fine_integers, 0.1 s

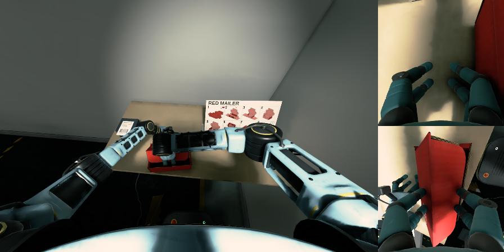R 409 97 153, 32 4 -95, -94 -11 -33, 55, tips 19 -35 131, 19 36 132, -19 34 131, -19 -35 131. L 584 121 30, 28 -47 -84, -96 -11 -26, 30, tips 19 23 131, 19 -23 131, -19 -23 131, -19 23 131. Base. Head 0 52. Camera 128 1 731, 61 0 -79, 0 -100 0
40853,9679,15324,-21523,19092,-3222,5477,1880,-3463,13137,1857,3634,13160,-1857,3443,13103,-1857,-3508,13079,58428,12064,3023,20791,-19880,8238,2993,1865,2303,13080,1857,-2310,13124,-1857,-2282,13082,-1857,2291,13109,0,0,0,13,9075

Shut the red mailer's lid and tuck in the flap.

41772,9754,13050,-22097,19609,-2370,5348,1879,-3438,13139,1857,3489,13094,-1857,3387,13056,-1857,-3429,13083,58463,12058,3010,20781,-19874,8232,2986,1865,2252,13100,1857,-2344,13152,-1857,-2325,13051,-1857,2258,13143,11,-7,-4,4,9075
